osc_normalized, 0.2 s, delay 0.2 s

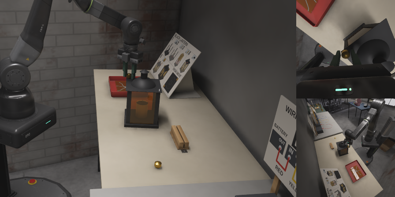R 428 331 196, 0 0 -100, 99 -14 0, 33. Base. Camera 1028 -965 738, -33 85 -42, 92 39 8

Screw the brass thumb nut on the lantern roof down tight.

[-0.001, -0.002, 0.002, 0.000, -0.002, 0.674, 0.40, 0.000, 0.000, 0.000]
